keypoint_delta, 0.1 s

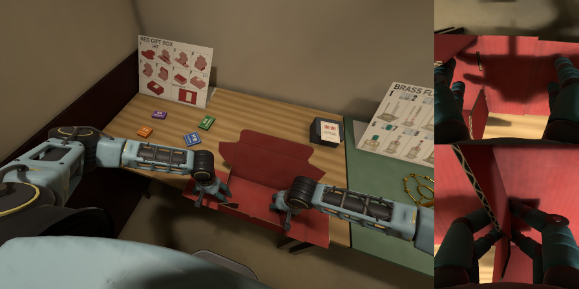R 240 694 209, 5 99 12, -95 0 32, 0, tips 20 -5 129, 19 9 129, -19 4 128, -19 -11 130. L -22 681 257, 9 100 0, -94 9 34, 112, tips 19 66 131, 19 -68 130, -19 -66 131, -19 66 131. Base. Head 20 54. Camera 1473, 0 81 58, 100 0 0

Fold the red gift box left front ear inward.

R499511499501500502501500502t501506498i500496499m500489495r500507498 L456497515501498511501500511i500502501m500499500r500500500 B500500500
